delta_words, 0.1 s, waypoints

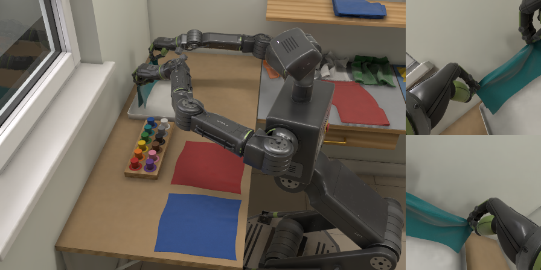R -226 987 1799, -47 87 15, -81 -49 32, 0, tips 16 49 121, 24 53 124, 6 53 124, -10 43 56, -22 42 51. L -261 992 1600, -43 88 21, 81 48 -33, 0, tips 13 -47 120, 23 -45 124, 5 -58 123, -10 -43 56, -22 -42 51. Base. Camera 1141, -1 62 78, 100 1 0

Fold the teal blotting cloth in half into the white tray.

R left 21 down 5 away 4 tipaway 0t502515491i497490495m499492495r500500500l500500500 L left 21 down 5 away 3 tipaway 0t505485493i496512494m501508496r500500500l500500500 B500500500
